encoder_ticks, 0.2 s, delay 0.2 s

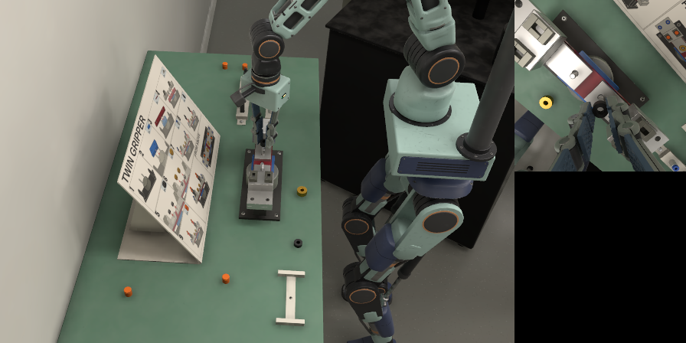R joints -17 17 -3 124 1 40 -48, 403 92 139, 0 -1 -100, 87 -48 0, 19. Torso joints 417. Base. Camera 360 1154 1144, 4 -69 -73, -100 -7 1
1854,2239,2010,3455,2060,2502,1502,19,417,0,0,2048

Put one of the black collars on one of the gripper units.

1854,2250,2010,3454,2060,2492,1503,9,417,0,0,2048
